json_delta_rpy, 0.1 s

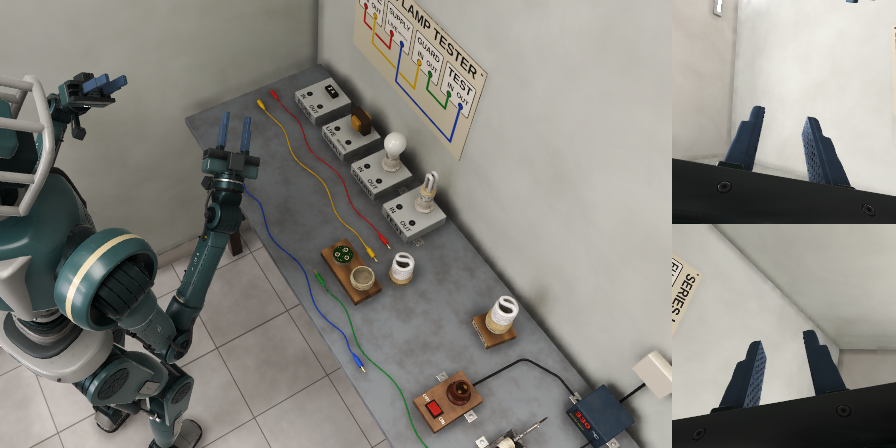R 481 -147 436, 79 41 46, -60 68 42, 36. L 412 141 438, 33 -72 61, 77 -17 -61, 36. Base. Camera -177 -796 1459, 46 27 -84, 56 -83 4

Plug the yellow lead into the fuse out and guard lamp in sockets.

{"right": {"position": {"x": -4.5, "y": -4.3, "z": -14.7}, "rotation": {"roll": 3.3, "pitch": 1.1, "yaw": -0.5}}, "left": {"position": {"x": 2.2, "y": 3.5, "z": -4.0}, "rotation": {"roll": -3.1, "pitch": 2.5, "yaw": 1.4}}}
